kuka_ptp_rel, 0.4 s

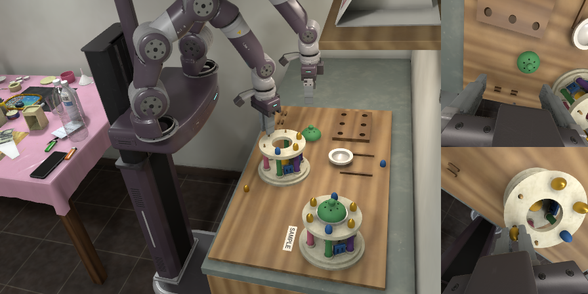R joints -35 18 31 104 0 28 -15, 342 8 155, -1 -1 -100, 77 -64 0, 16. L joints 4 20 32 93 0 36 0, 447 219 170, 0 0 -100, 6 -100 0, 94. Torso joints 811. Base. Camera 673 -1109 944, -34 74 -58, 94 31 -14

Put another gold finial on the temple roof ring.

R: PTP_REL {A1 -0.06, A2 1.18, A3 0.59, A4 -0.58, A5 -0.01, A6 -1.20, A7 0.07}
R: GRIP(10.3)
